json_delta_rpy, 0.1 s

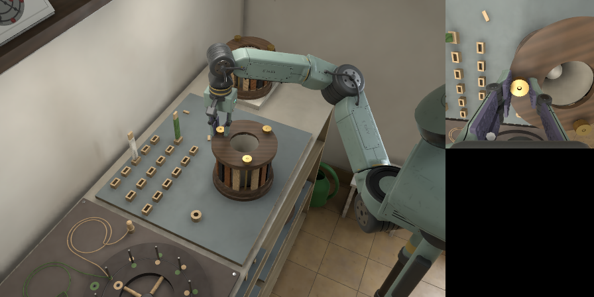R 731 34 1060, 0 0 -100, -96 -27 0, 25. Base. Camera 182 762 1916, 42 -56 -72, -80 -59 0

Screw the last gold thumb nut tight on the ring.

{"arm": {"position": {"x": -0.3, "y": 0.2, "z": -0.1}, "rotation": {"roll": 0.0, "pitch": 0.0, "yaw": -12.3}, "grip": 0.18}}
